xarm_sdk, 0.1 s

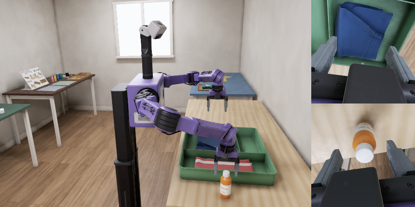R 464 -340 136, 0 0 -100, 100 -7 0, 84. L 461 94 312, 1 0 -100, -100 7 -1, 94. Base. Camera 282 -1440 831, -13 95 -30, 99 12 -4
right.set_servo_cartesian([464.2, -339.6, 136.2, 180.0, 0.2, 86.0])
right.set_gripper_position(760)
left.set_servo_cartesian([461.4, 94.4, 311.9, -179.7, 0.0, -94.0])
left.set_gripper_position(846)
base.move(0.0, 0.0, 0.0)

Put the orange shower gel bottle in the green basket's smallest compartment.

right.set_servo_cartesian([464.9, -338.9, 101.1, 179.8, 0.1, 86.0])
left.set_servo_cartesian([461.4, 94.4, 311.8, -179.7, 0.0, -94.0])
